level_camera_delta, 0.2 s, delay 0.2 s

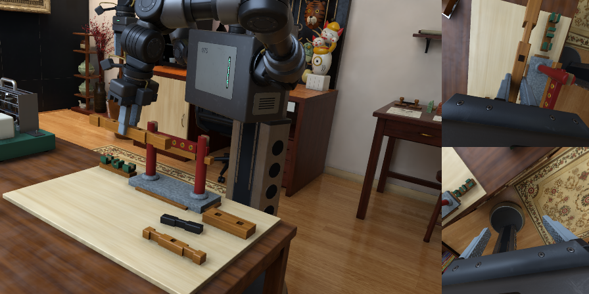R -321 113 1345, 0 100 -1, -60 0 80, 110. L -203 251 892, -17 98 11, 59 1 81, 19. Camera 1209, 3 30 95, 100 -9 0

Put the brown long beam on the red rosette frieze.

R500500500 L581468539500497499481
